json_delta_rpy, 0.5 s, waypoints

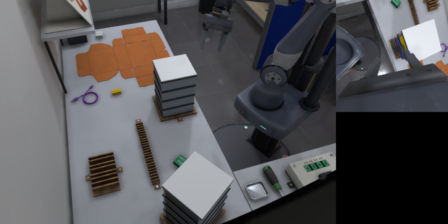R 249 -210 301, 40 15 -90, 84 -46 29, 70. Base. Camera 975 393 969, -42 -51 -76, -77 64 -1

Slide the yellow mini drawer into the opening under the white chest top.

{"done": true}
